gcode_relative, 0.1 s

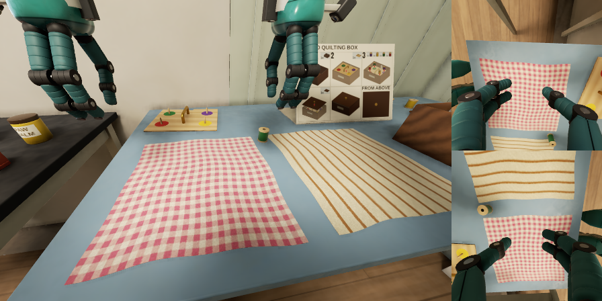R 464 -153 184, -1 0 -100, -100 0 1, 50, tips 0 -34 146, 12 33 147, -12 33 147. L 467 152 182, -1 1 -100, 100 -1 -1, 49, tips 0 34 146, 12 -32 147, -12 -32 147. Base. Head -9 34. Camera 196 -13 254, 82 -12 -57, -15 -99 0

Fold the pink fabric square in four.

T1 G91 G1 X0.3 Y1.4 Z-19.0 A0.0 B0.0 C0.2 S49.9
T2 G91 G1 X-1.1 Y-0.3 Z-19.0 A0.0 B0.0 C0.3 S50.0
